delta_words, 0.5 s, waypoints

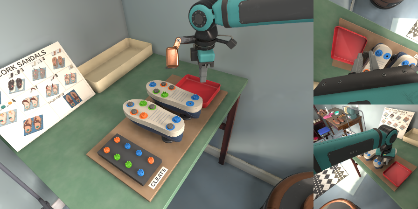R 125 445 619, 0 100 -1, -1 -1 -100, 19. Camera 610, -7 67 74, 99 10 0

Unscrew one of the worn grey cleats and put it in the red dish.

R right 40 down 78 away 56 tipaway 1 cw 21 close 19
